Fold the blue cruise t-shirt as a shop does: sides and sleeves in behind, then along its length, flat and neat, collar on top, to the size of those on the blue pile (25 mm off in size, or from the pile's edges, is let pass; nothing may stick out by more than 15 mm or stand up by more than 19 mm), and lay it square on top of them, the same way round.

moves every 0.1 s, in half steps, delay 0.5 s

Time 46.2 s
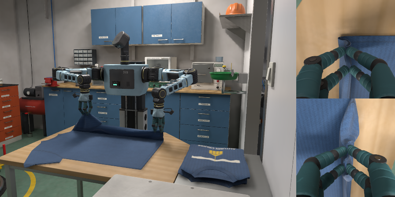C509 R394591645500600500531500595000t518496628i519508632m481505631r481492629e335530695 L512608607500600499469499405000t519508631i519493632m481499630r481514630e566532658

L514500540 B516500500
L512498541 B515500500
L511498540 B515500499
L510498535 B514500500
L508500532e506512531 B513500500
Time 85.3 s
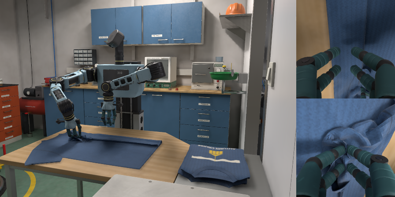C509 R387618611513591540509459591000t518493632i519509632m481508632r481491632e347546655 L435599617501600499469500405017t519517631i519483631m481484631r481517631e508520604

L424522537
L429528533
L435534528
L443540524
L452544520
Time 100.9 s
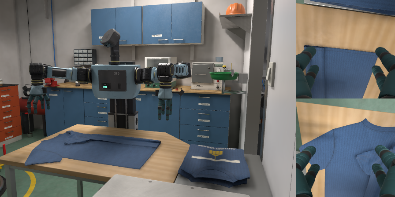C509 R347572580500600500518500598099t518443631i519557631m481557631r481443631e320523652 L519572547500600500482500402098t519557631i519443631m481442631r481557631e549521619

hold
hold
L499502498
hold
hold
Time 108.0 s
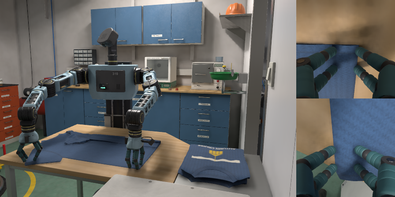C509 R352623537500600500597500525030t518477631i519523631m481522631r481477631e348546611 L482623519500600500469500405030t519524631i519478631m481477631r481523631e502545590

R507502505t500504500i500495500m500495500r500505500 L502502509t500495500i500505500m500504500r500496500
R507502505t500504500i500496500m500495500r500505500 L503502510t500495500i500505500m500504500r500496500
R507502505t500504500i500496500m500495500r500505500 L503502510t500495500i500505500m500504500r500496500
R507502505t500504500i500496500m500495500r500506500 L503502510t500495500i500504500m500504500r500496500
R507502505t500504500i500496500m500496500r500506500 L502502509500500500500t500495500i500504500m500504500r500496500
R507502505t500504500i500496500m500496500r500506499 L502502509t500495500i500504500m500504500r500496500
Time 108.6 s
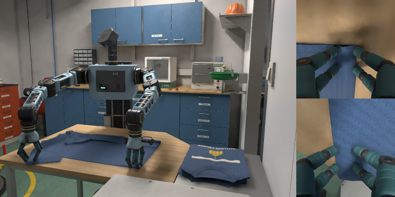C509 R353623537500600500597500525023t518480631i519519631m481519631r481481631e348546611 L482623519500600500469500405022t519519631i519481631m481481631r481519631e503545590

R507504505t500505500i500496500m500496500r500506499 L503502510t500495500i500504500m500499500r500496500
Rt500505500i500496500m500496500r500506500 Lt500495500i500504500r500496500
Rt500505500i500496500m500496500 Lt500494499i500504500r500496500
R502504503t500505500i500501500m500495500r500505500 Lt500494499i500505500r500496500
Rt500505500m500495500r500507499 Lt500497499i500500499r500496500
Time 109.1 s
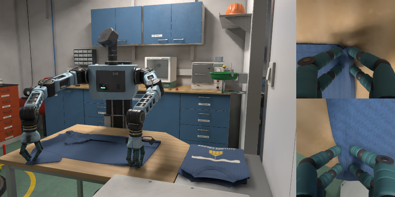C509 R354623538500600500597500525011t518486631i519514631m481513631r481488632e347546611 L483623521500600500469500405009t519511631i519487631m481486631r481515631e506544590

Rt500506500m500499500r500507499 Lt500499499i500500499r500496500
Rt500506500r500503499 Lr500495500
Rt500503498i500495498m500493497r500508496 Li500501500r500495500
Rt500508495i500487495m500485493r500516492 Li500499500r500495500
Rt500512493i500480491m500478489r500523488 Lt500498499i500501500m500501500r500498499
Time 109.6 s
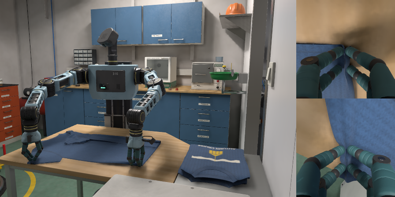C509 R355623538500600500597500525002t518492631i519511631m481510631r481493632e347546611 L483623522500600500469500405001t519507632i519489631m481486631r481509631e508543590

Rt500513493i500479491m500477489r500524487 Lt500493497i500508497m500509497r500492495
Ri500481491 Lt500489495i500516494m500516494r500485492
Lt500487493i500519491m500519491r500482489
Lm500517492
Lt500488494
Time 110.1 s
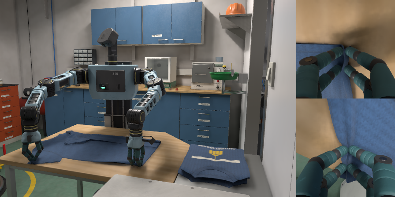C509 R355623538500600500597500525000t518497630i519511630m481509631r481494632e347546611 L483623522500600500469500405003t519507631i519488631m481484631r481504632e508543590

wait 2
R502496506 L501498504
R503486508500498500500 L502492506
R503476510500496500500 L502486506
R503468513500494500500m500477488 L503480508
R503466513500492500500 L502478509
R501468512 L502480509
R502478506 L501486507
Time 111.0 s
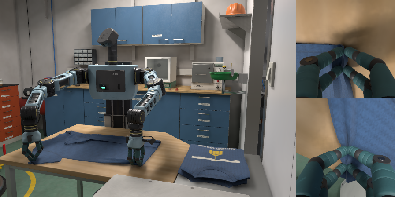C509 R355622538500600500597500525000t518498630i519509630m481509632r481494632e347545612 L483623522500600500469500405000t519505630i519490630m481487630r481503630e508543590

R501488504502498499500
hold
hold
hold
hold
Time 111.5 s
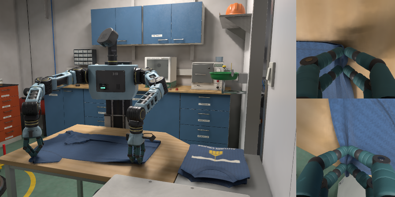C509 R356617540500600499596500529000t518498630i519509630m481509632r481495632e342542613 L483619523500600500469500405000t519505630i519490630m481487630r481503630e511541591

hold
hold
R501500504
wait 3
R502488509500494500500 L501494504
R503478513500490500500 L502490509
R505466516498484501500e484478505 L504484512
R505460519500480500500 L504482515e511484501
R507456522500476500500 L505480516
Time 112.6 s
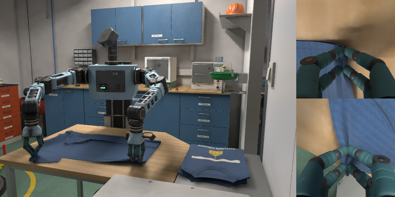C509 R356616540500600500596500529000t518498630i519509630m481509632r481495632e342542613 L483619523500600500469500405000t519505630i519490630m481487630r481503630e512540591

R507454525500474500500 L504480518
R509454528500472500500 L506478518
R509452531500470500500 L506478521
R512452534500468500500 L507476522
R512454539502466499500 L507478525
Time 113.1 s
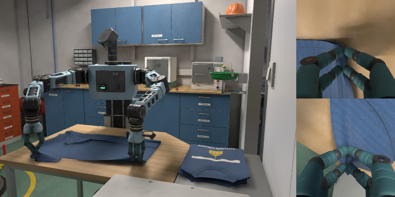C509 R356612542500600500593500536000t518498630i519509630m481508632r481495632e339539615 L484617524500600500469500405000t519505630i519490630m481487630r481503630e514539591

R512458541502466499500m500479489 L508480527
R513462543502466499500 L508484527
R515466544501466502500 L509486528
R515468544501466502500t500504497i500491496m500488494r500510493 L509488528
R515472544500466500500t501500500i500497499m500495498r500504497 L509490528
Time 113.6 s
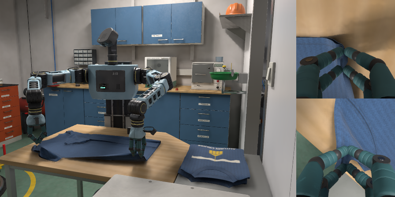C509 R358603547500600499584501554000t518498630i519509630m481507631r481496632e333534619 L484613527500600500469500405000t519505630i519490630m481487630r481503630e519535592

R513476543502468499500i500498499r500503497 L509492528
R514480540502470499500t500501499 L508494527
R511482537502474499500t500501499 L507494525
R510484533502476499500 L506494521
R508486529500480500500m500496498 L506494518
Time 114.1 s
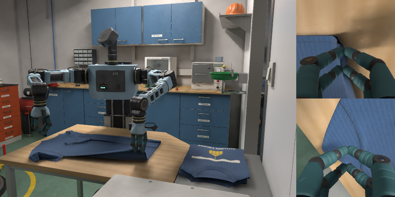C509 R361595555500600499569501573000t518498630i519509630m481507631r481496632e328530624 L486610532500600500469500405000t519505630i519490630m481487630r481503630e525532595

R506490521501486502500
hold
Ri500497499m500496498
Rt500502499r500504498
hold
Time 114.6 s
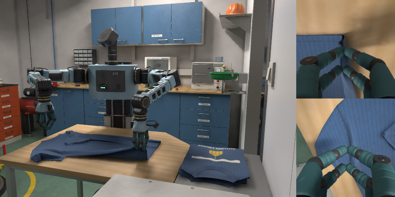C509 R364591563500600499552500585000t519496630i519510630m481507631r481494631e324529629 L488608537500600500469500405000t519505630i519490630m481487630r481503630e530531598

hold
hold
L498498501 B499500500
L498498497 B497501500
Rm500497498 L497498492 B495501500
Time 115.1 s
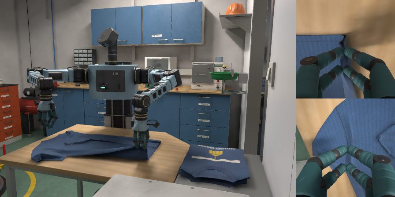C509 R364590565500600500547500588000t519496630i519510630m481507631r481494631e323528630 L488608538500600500469500405000t519505630i519490630m481487630r481503630e531530598

L496498485 B492501500
L495498481 B490502500
Rr500504498 L491498476 B488502500
L491498472 B487503500
L490500467 B485503500
L488500466 B485503500
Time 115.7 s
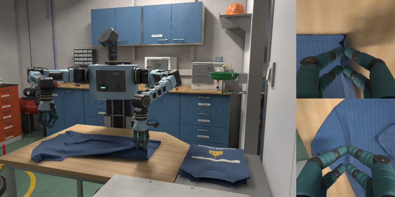C509 R365590566500600500547500588000t519496630i519510630m481507631r481494631e323528631 L488608538500600500469500405000t519505630i519490630m481487630r481503630e531530599

L490500465 B484503500
L489498463 B484503500
L487498464 B483503500
L488498466 B484503500
Ri500496499 L488498466 B485503500
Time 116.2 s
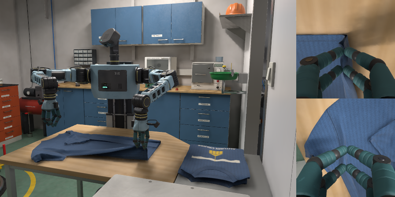C509 R367590573500600500547500588000t519496630i519510630m481507630r481494631e325528637 L488608539500600501469501405000t519505630i519490630m481487630r481503630e527532602

L491498469 B487503500
Rr500503498 L491500472 B488502500
L491500476 B490502500
L494498482 B492501500
L496498488 B494501500
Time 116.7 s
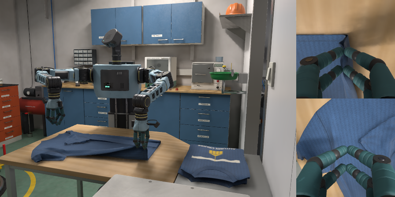C509 R369590581500600500547500588000t519496630i519510630m481507630r481494631e328528645 L488608539500600501469501405000t519505630i519490630m481487630r481503630e521534606

L499500493 B496501500
hold
hold
hold
L500498503
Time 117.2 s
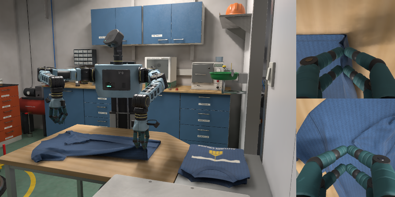C509 R371590586500600500547500588000t519496630i519509630m481507630r481494630e330528650 L488608538500600501469500405000t519505630i519490630m481487630r481503630e512537610

hold
Ri500497499
hold
hold
hold
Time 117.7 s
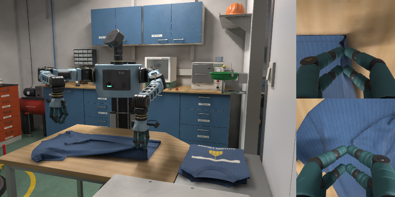C509 R371590586500600500547500588000t519496630i519509630m481507630r481494630e330528651 L488608538500600500469500405000t519505630i519490630m481487630r481503630e510537610

L502498509 B501500500
L503498513 B504499500
L506498518 B507499500
L509500521 B509499500
L508500527 B510498500
L510498533 B512498500
L510496538 B514498500
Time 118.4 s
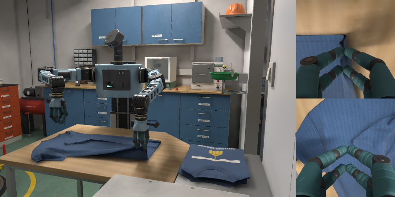C509 R371590586500600500547500588000t519496630i519509631m481507630r481494630e330528651 L488608538500600500469500405000t519505630i519490630m481487630r481503630e510537610

L511498540 B516498500
L514500540 B516497500
L514500540 B516497500
L513498543 B516497500
L513498546 B516497500
